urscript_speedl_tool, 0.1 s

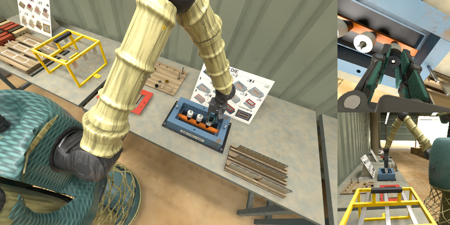R 282 739 482, 0 100 0, 94 0 -33, 21. Base. Camera 863, 4 82 57, 100 -5 0

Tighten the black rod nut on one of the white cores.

speedl(in_tool([-0.005, 0.007, 0.001, 0.00, -0.04, 2.00]), a=5)
rq_move(255)
set_base([0.000, 0.000, 0.00])
